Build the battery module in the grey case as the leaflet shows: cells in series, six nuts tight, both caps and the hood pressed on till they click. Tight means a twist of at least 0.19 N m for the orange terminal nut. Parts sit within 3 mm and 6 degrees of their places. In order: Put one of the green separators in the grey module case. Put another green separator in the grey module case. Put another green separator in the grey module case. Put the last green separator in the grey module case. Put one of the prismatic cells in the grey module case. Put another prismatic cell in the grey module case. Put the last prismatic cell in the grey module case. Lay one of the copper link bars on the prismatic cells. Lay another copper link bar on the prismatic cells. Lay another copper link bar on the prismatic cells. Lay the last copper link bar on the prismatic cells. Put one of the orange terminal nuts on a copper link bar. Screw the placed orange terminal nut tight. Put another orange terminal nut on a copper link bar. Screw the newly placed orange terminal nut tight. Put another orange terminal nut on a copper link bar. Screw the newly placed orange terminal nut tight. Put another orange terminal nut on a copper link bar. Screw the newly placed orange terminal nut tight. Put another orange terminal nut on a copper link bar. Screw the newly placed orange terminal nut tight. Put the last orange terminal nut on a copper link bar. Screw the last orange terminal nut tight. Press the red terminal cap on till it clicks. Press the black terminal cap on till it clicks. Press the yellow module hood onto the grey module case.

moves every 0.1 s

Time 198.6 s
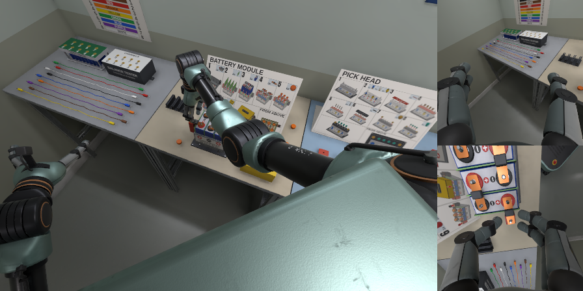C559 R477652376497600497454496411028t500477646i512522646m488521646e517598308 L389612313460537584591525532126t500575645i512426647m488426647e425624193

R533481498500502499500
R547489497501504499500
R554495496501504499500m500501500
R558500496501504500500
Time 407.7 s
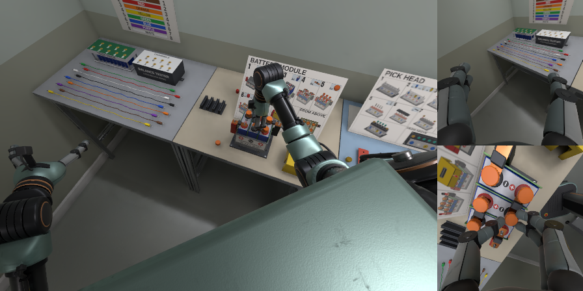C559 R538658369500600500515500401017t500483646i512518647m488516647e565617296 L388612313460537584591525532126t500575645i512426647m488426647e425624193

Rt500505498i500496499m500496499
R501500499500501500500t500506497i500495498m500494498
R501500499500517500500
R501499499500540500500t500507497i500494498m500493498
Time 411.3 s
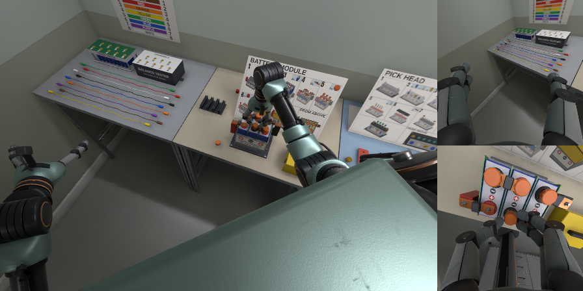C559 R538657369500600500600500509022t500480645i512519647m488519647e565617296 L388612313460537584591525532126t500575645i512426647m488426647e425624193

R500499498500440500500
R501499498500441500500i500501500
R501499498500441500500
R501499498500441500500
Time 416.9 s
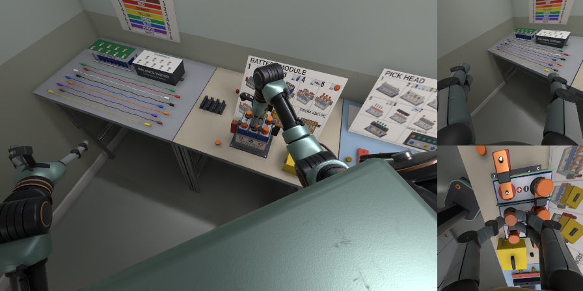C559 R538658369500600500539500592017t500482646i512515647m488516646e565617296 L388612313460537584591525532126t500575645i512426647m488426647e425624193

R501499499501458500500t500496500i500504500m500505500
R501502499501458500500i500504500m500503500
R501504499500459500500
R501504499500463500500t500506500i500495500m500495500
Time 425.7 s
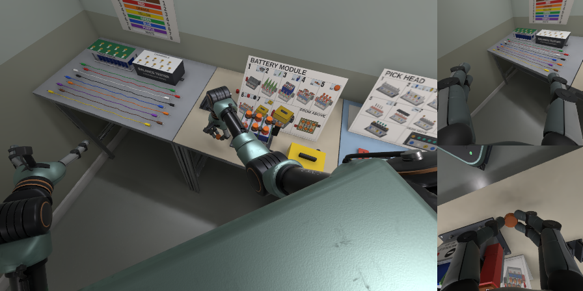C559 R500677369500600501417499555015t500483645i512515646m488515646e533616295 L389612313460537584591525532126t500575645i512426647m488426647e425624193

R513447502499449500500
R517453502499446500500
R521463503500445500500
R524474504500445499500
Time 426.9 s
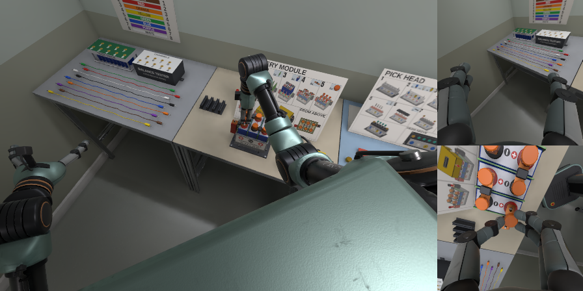C559 R527654374500600499501499400015t500483645i512515646m488515646e553615301 L388612313460537584591525532126t500575645i512426647m488426647e424624193

R504504500500488500500
R501501500
R501499499501499500500
hold
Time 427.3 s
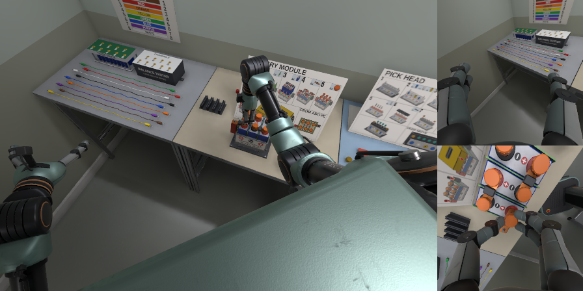C559 R528655374500600500512500401015t500483645i512515646m488515646e554615301 L388612313460537584591525532126t500575645i512426647m488426647e425624193

hold
R500499499
R500500499
R500501498
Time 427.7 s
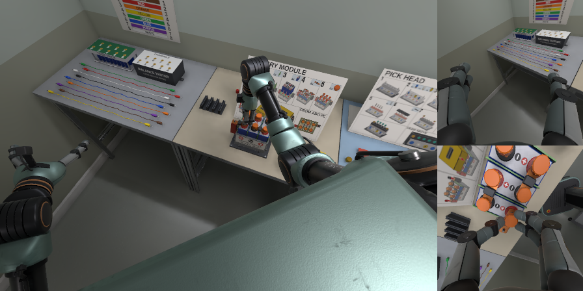C559 R528655374500600500512500401015t500483645i512515646m488515646e554615301 L388612313460537584591525532126t500575645i512426647m488426647e425624193

R501501496
R501502497
R501502498
R501503499
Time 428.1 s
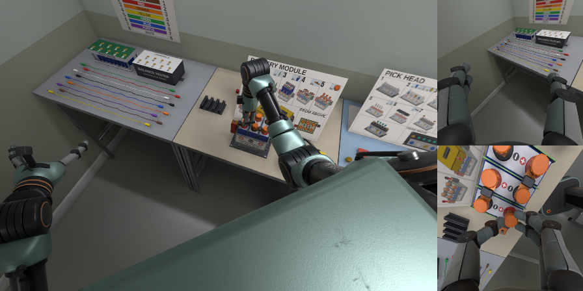C559 R528657373500600500512500401015t500483645i512515646m488515646e554616300 L388612313460537584591525532126t500575645i512426647m488426647e425624193

R500504499
R500504499
R500503499
R501502499
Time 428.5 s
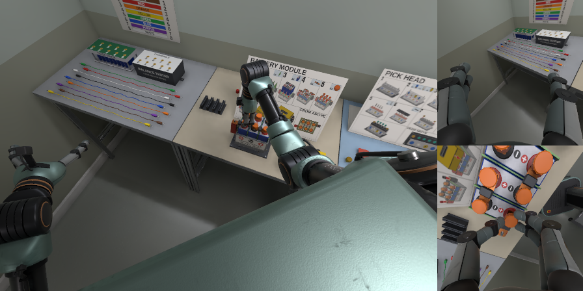C559 R528658373500600500512500401015t500483645i512514646m488515646e554616300 L389612313460537584591525532126t500575645i512426647m488426647e425624193

hold
hold
R501500498500523500500
R501500498500547500500
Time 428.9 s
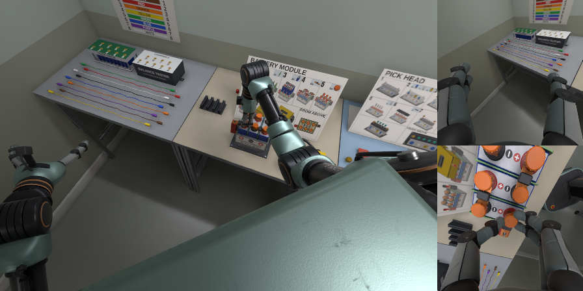C559 R528658373500600500491500400015t500483645i512514646m488515646e554616300 L389612313460537584591525532126t500575645i512426647m488426647e425624193

R501500498500558500500
R501499498500559500500t500509497i500494498m500493498
R500499498500559500500
R500500499500559500500
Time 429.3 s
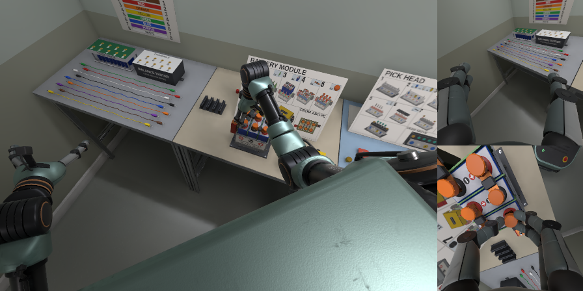C559 R528658373500600500419500441015t500483645i512514646m488515646e554616299 L388612313460537584591525532126t500575645i512426647m488426647e425624193

R500499499500559500500
R500499499500560500500
R500499499500559500500
R500499499500559500500
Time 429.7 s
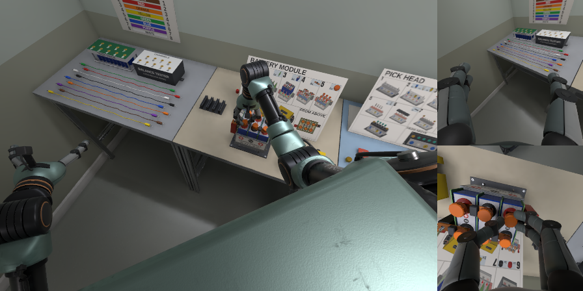C559 R528658373500600500403500523015t500483645i512514646m488515646e554616300 L388612313460537584591525532126t500575645i512426647m488426647e425624193

R500499499501558500500
R500499499501559500500
R500499499500559500500
R500499500500559500500
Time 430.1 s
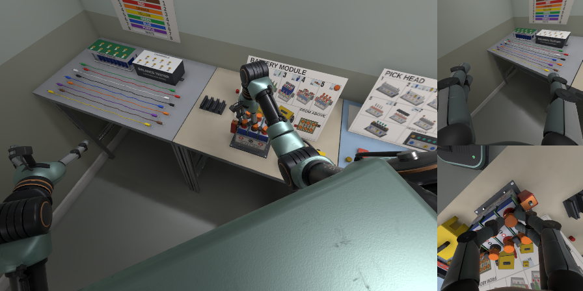C559 R528658373500600500452500588015t500483645i512514646m488515646e554616299 L388612313460537584591525532126t500575645i512426647m488426647e425624193

R500499500500560500500
R500499499501559500500
R500499499501559500500
R500499500500560500500
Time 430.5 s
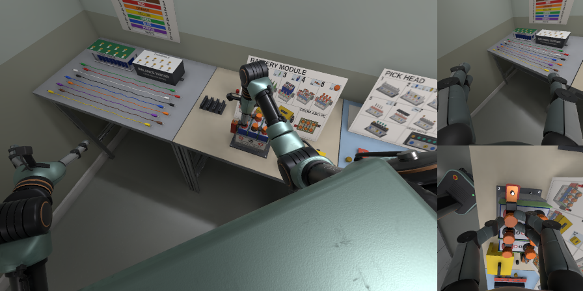C559 R528658373500600500534500594015t500482645i512514646m488515646e554616299 L388612313460537584591525532126t500575645i512426647m488426647e425624193

R501498500500560500500
R501498500500560500500
R501498499500559500500
R500498499500559500500
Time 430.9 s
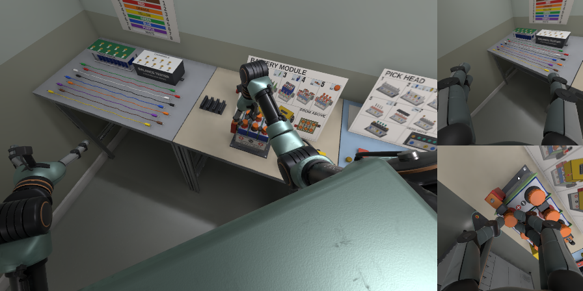C559 R528658373500600500594500535015t500482645i512514646m488515646e554616300 L389612313460537584591525532126t500575645i512426647m488426647e425624193

R500498500501559500500
R501498500501559500500
R501498499500559500500
R501498500500559500500
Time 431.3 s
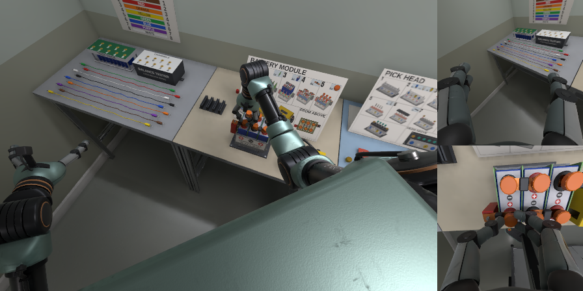C559 R528658373500600500588500453015t500482645i512514646m488515647e554616300 L389612313460537584591525532126t500575645i512426647m488426647e425624193

R500498500500558500500i500495499m500494498
R500498499500525500500t500504498i500498499m500497499
R500497499500480500500t500499500i500500499m500500499
R500496498500450500500t500498500i500501500m500501500
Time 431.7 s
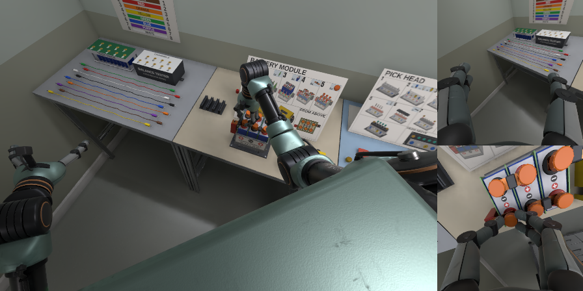C559 R528658373500600500582500443017t500482645i512516646m488516647e554616300 L388612313460537584591525532126t500575645i512426647m488426647e425624193

R500495498500442500500t500497500i500502500m500503500
R500497498500441500500t500496500i500503500m500503500
R500498498500440500500t500498500i500504500m500504500
R501499498500441500500
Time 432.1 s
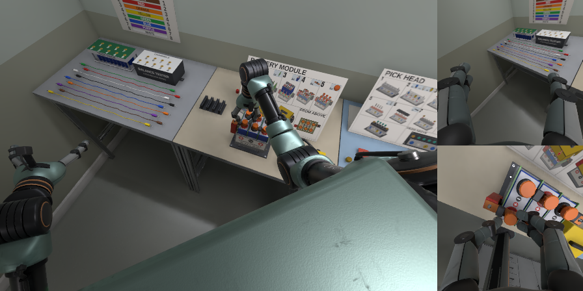C559 R528657373501600500597500524024t500478645i512519646m488520647e554616300 L388612313460537584591525532126t500575645i512426647m488426647e425624193

R501499498500442500500
R501500499500442500500
R501499499500441501500i500501500
R501499498500441501500
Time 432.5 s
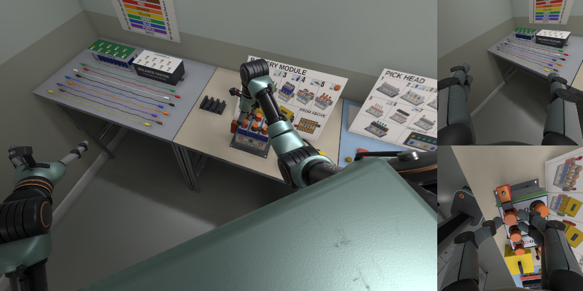C559 R528657373500600500546500589025t500478645i512520647m488521647e554616300 L388612313460537584591525532126t500575645i512426647m488426647e425624193

R501499498500442500500
R501500499500441500500
R501499499500440500500
R501499499500441500500
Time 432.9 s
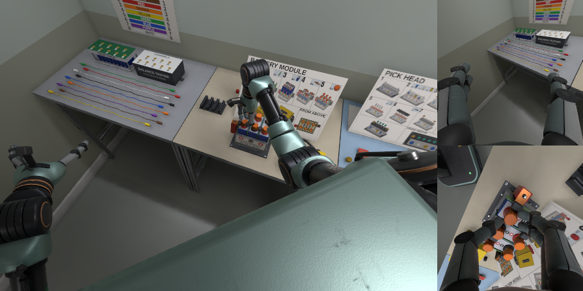C559 R528657373500600500463500593025t500478645i512521647m488521647e554616299 L388612313460537584591525532126t500575645i512426647m488426647e425624193

R501499499500441500500
R501499500500441500500
R501499500500440500500
R501499500500441500500
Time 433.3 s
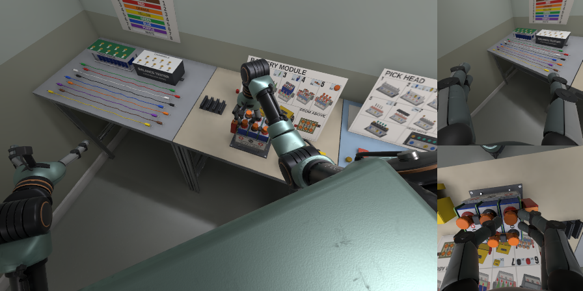C559 R528657373500600500406500533025t500478645i512521647m488521647e555616300 L388612313460537584591525532126t500575645i512426647m488426647e425624193

R501499500500440500500
R501499500500442500500
R500499499500441500500
R500498499500441500500
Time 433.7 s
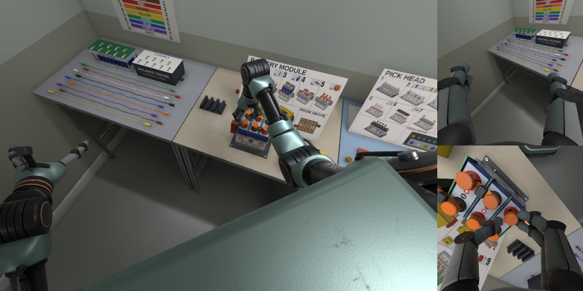C559 R528657373500600500413500451025t500478645i512521647m488521647e555616300 L388612313460537584591525532126t500575645i512426647m488426647e425624193

R500499500500441500500
R500500500500441500500
R499501499500440500500t500505500i500495500m500495500
R499501499500440500500
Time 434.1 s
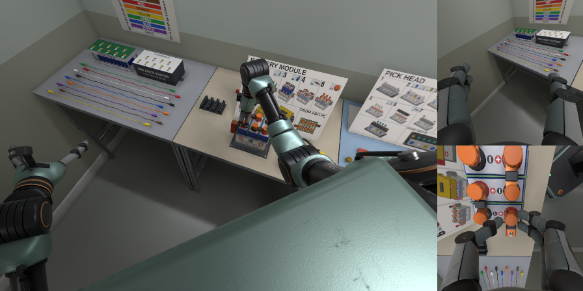C559 R528658373500600500480500402021t500481645i512519647m488519647e554616300 L388612313460537584591525532126t500575645i512426647m488426647e425624193

R500500499500451500500t500505500i500495500m500495500
R500499499500474500500t500505500i500495500m500494500
Rt500502499i500498499m500498499
Rt500505498i500495498m500496498
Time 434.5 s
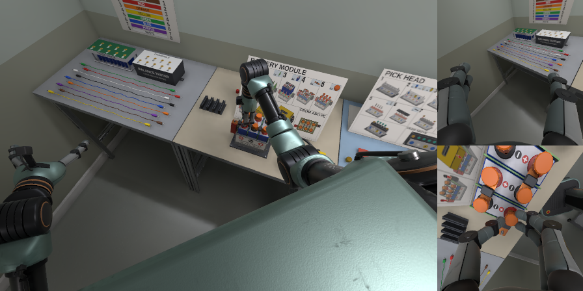C559 R528658374500600500513500401016t500483645i512516647m488516647e554616300 L388612313460537584591525532126t500575645i512426647m488426647e425624193

R501500499t500509496i500493497m500493497
hold
Rt500509497i500492498m500493498
Rt500509497
R501500498
Rt500507497i500494498m500494498
Rt500507498i500495498m500495498
Rt500508497i500494498m500494498
R501500499500502501500t500509497m500493498
R501500499500521500500
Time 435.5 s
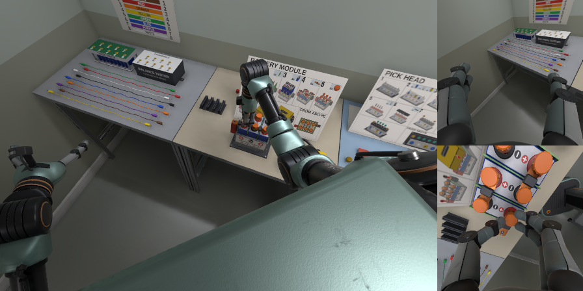C559 R528658373500600500512500401015t500484645i512515647m488515646e554616300 L389612313460537584591525532126t500575645i512426647m488426647e425624193

R502500499500544500500
R502500498500556500500
R502500498500560500500
R501500498500559500500
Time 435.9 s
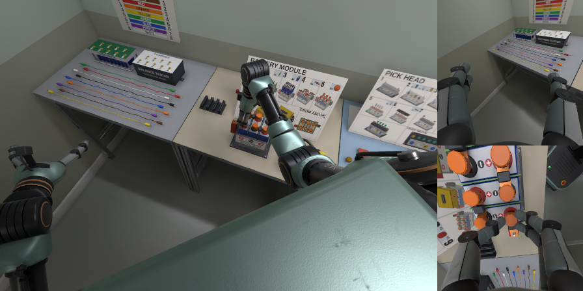C559 R528658373500600500445500417015t500484645i512515647m488515647e555616300 L389612313460537584591525532126t500575645i512426647m488426647e425624193

R501500498500560500500
R501500498500560500500
R501500498500560500500
R501500498500560500500
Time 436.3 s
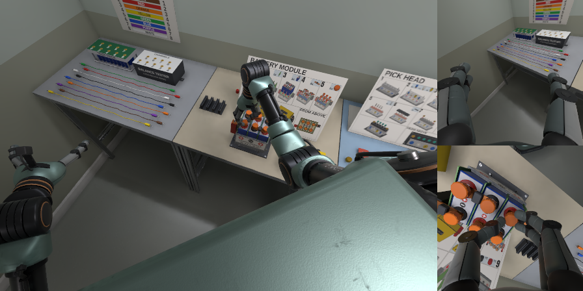C559 R528658373500600500401500487015t500484645i512515647m488515647e555616300 L388612313460537584591525532126t500575645i512426647m488426647e425624193

R501500498500560500500
R500500498500560500500
R500500499500560500500
R500500499500560500500
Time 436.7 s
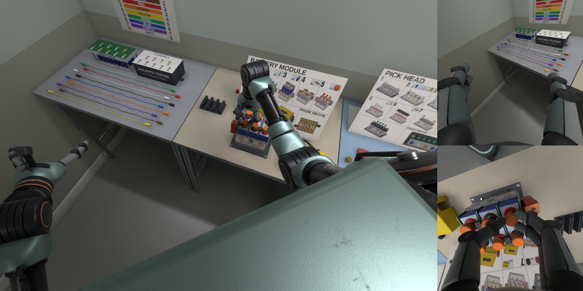C559 R528658373500600500425500566015t500484645i512515647m488515647e555616300 L388612313460537584591525532126t500575645i512426647m488426647e425624193

R500500499500561500500
R500500499501560500500
R500500499501559500500
R500500499500560500500
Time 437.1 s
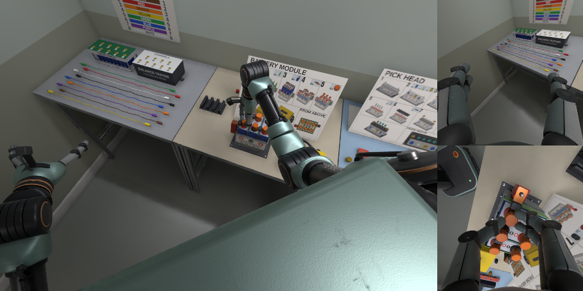C559 R528658373500600500501500600015t500484645i512515647m488515647e554616299 L388612313460537584591525532126t500575645i512426647m488426647e425624193

R500500500500560500500
R501500500500558500500
R501500500501559500500
R501500500501559500500
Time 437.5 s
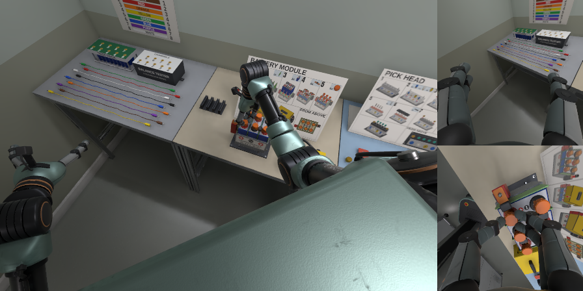C559 R528658373500600500576500565015t500484645i512515647m488515647e554616300 L389612313460537584591525532126t500575645i512426647m488426647e425624193

R501500500500560500500
R501500500500559500500
R501500500500560500500
R501500500500560500500
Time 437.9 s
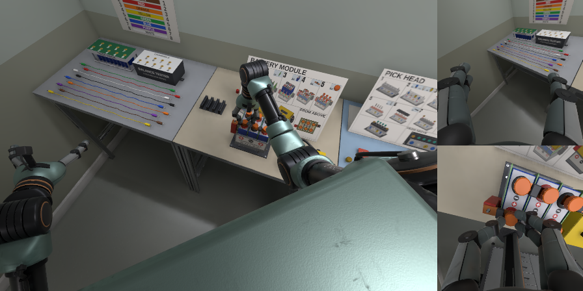C559 R528658373500600500599500485015t500484645i512515647m488515647e554616300 L389612313460537584591525532126t500575645i512426647m488426647e425624193

R502500500500560500500
R502500499500559500500m500494498
R502499499500530500500t500504499i500497499m500497499
R501499499500485500500t500499500i500501500m500501500
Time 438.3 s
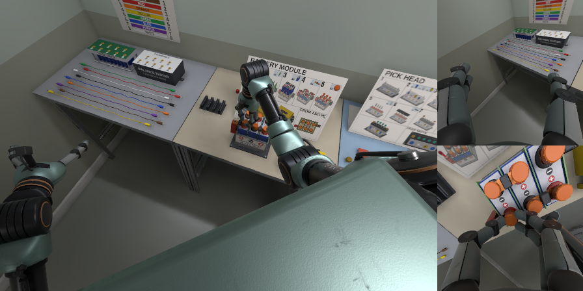C559 R528658373500600500566500425015t500483645i512515647m488515647e554616300 L389612313460537584591525532126t500575645i512426647m488426647e425624193

R501498498500453500500t500499500i500502500m500502500
R500497498500441500500t500498500i500503500m500503500
R500497498500440500500t500497500i500504500m500504500
R500498499500441500500
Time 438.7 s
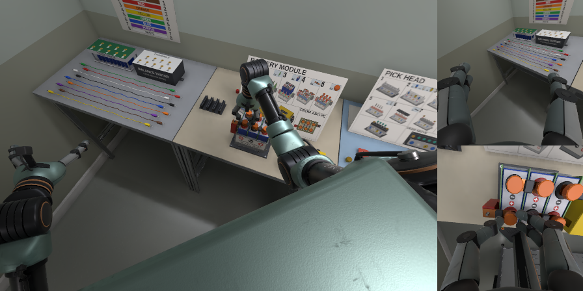C559 R528657373500600499599500489021t500480646i512518647m488518647e554616300 L388612313460537584591525532126t500575645i512426647m488426647e425624193

R501498499501440500500m500503500
R501498498501440500500
R501499498500441500500
R501500498499440500500t500499500
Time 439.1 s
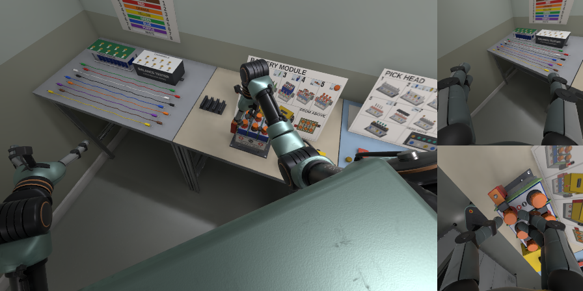C559 R528657373501600500573499568025t500479646i512520647m488521647e554616299 L388612313460537584591525532126t500575645i512426647m488426647e425624193

R500499499500441500500
R501499499500442500500
R501499499500440500500
R502499499500441500500
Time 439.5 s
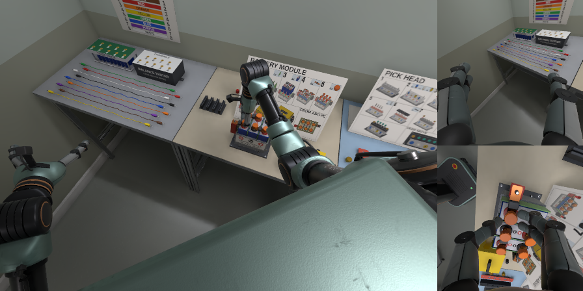C559 R528657373500600500497500600026t500478646i512520647m488521647e554616299 L388612313460537584591525532126t500575645i512426647m488426647e425624193

R501499499500440501500
R501499499500441500500
R501499499500442500500
R501499500500441500500
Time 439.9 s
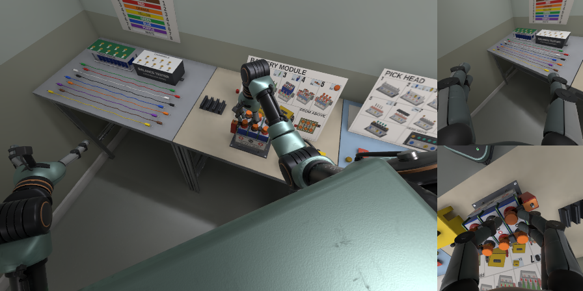C559 R528657373500600500423500563026t500478646i512520647m488521647e555616299 L388612313460537584591525532126t500575645i512426647m488426647e425624193

R501499500500440500500
R501499500500441500500
R500499500500442500500
R500499500500441500500
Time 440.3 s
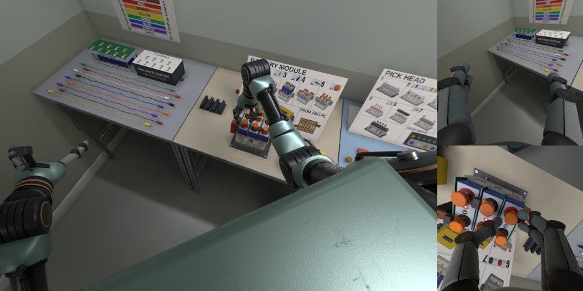C559 R528657373500600500401500483026t500478646i512520647m488521647e555616300 L388612313460537584591525532126t500575645i512426647m488426647e425624193

R500499499500440500500
R500500499500441500500
R500501500500441500500
R500501500500442500500t500506500i500495500m500495500
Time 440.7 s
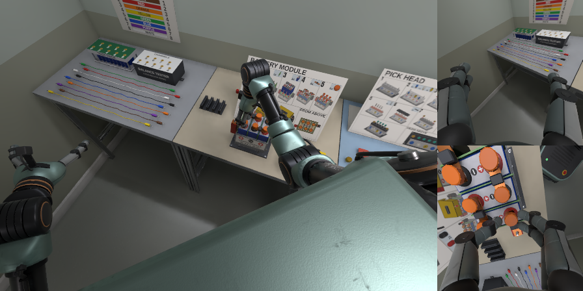C559 R528658373500600500448500414026t500478646i512520647m488521647e555616300 L388612313460537584591525532126t500575645i512426647m488426647e425624193

R499500499500441500500
R499500499500449500500t500506500i500495500m500494500
R500500499500471500500t500501500i500494500m500494500
Rt500503499i500498499m500498499
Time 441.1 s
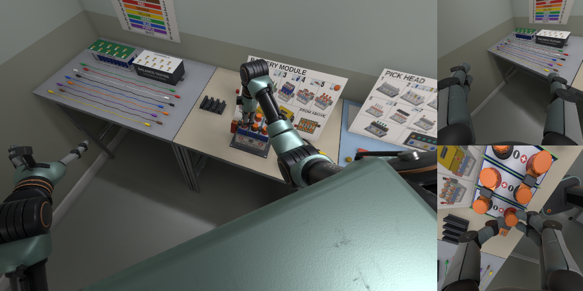C559 R528658374500600499512499401017t500482646i512516647m488516647e554616300 L388612313460537584591525532126t500575645i512426647m488426647e425624193

R501499498500499500500t500507497i500496498m500496498
Rt500511496i500494497m500495497
Rt500512495i500493497m500494497
R501499499500509500500m500493498
